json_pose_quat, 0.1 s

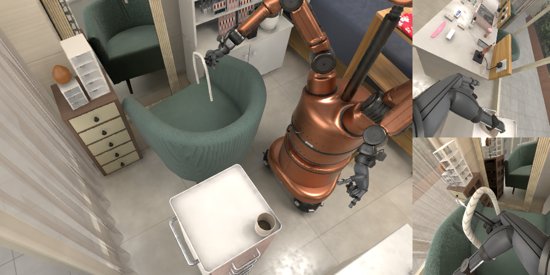R 492 -477 931, 75 50 -44, 27 -83 -49, 50, tips 14 -25 96, 19 38 45, 4 37 42, -10 36 43. L 438 387 1049, 98 4 -20, 17 -71 68, 61, tips 13 11 103, 13 -89 104, 5 -36 62, -8 -34 56. Camera 1000 491 1971, -25 -49 -84, -87 49 -3
{"right": {"position": [0.492, -0.477, 0.931], "rotation": [0.292, -0.847, -0.005, -0.444], "gripper": 0.050, "thumb": [0.014, -0.025, 0.096], "index": [0.019, 0.038, 0.045], "middle": [0.004, 0.037, 0.042], "ring": [-0.010, 0.036, 0.043]}, "left": {"position": [0.438, 0.387, 1.049], "rotation": [0.226, 0.713, 0.306, 0.589], "gripper": 0.061, "thumb": [0.013, 0.011, 0.103], "index": [0.013, -0.089, 0.104], "middle": [0.005, -0.036, 0.062], "ring": [-0.008, -0.034, 0.056]}}

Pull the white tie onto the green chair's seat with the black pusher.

{"right": {"position": [0.493, -0.500, 0.917], "rotation": [0.279, -0.841, 0.050, -0.462], "thumb": [0.015, -0.025, 0.096], "index": [0.019, 0.039, 0.044], "middle": [0.004, 0.038, 0.042], "ring": [-0.010, 0.037, 0.043]}, "left": {"thumb": [0.013, 0.011, 0.104]}}
